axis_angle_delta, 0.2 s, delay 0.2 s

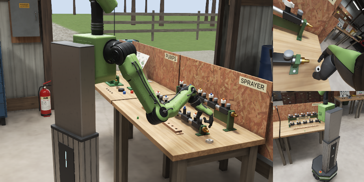R 491 -404 88, 0 0 -100, 58 -81 0, 25, tips 15 19 124, 15 74 125, 6 43 74, -10 40 66. Base. Camera -1003 -1250 743, 71 65 -27, 68 -73 2

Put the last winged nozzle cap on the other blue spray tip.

position: -1.7 -4.0 -4.3; rotation: -0.01 0.02 -1.00 5.9; gripper: 2.5; thumb: 0.0 -0.1 0.0; index: 0.0 -0.1 0.0; middle: 0.0 -0.1 0.0; ring: 0.0 -0.1 0.0
base: 0.0 0.0 0.0
